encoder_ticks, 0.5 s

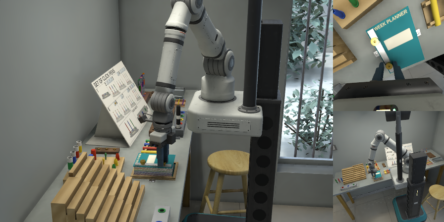R joints -69 41 118 0 21 88, 222 433 846, 0 0 -100, -31 -95 0, 26. Torso joints 554. Base. Camera -53 1874 1531, 17 -93 -32, -98 -18 0
1258,2516,3387,2048,2286,3046,26,554,0,0,2048

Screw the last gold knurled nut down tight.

1257,2518,3385,2042,2291,2337,26,554,0,0,2048
